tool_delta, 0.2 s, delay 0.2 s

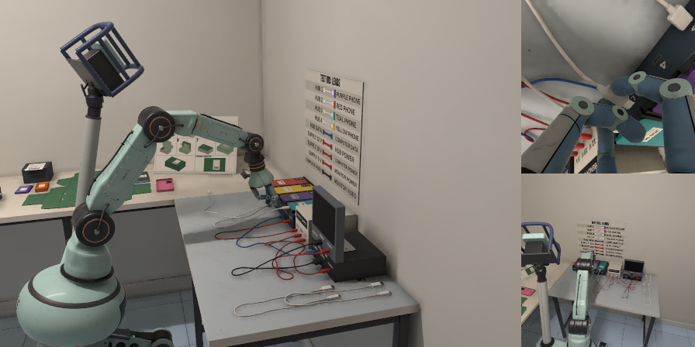R 13 646 1662, 23 97 6, 94 -24 24, 22, tips 0 28 101, 14 4 136, -14 4 136. Base. Camera 710, -1 30 95, 100 2 0

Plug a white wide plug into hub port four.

R515499509505499498485t500500500i490498495m510499495 B500500500
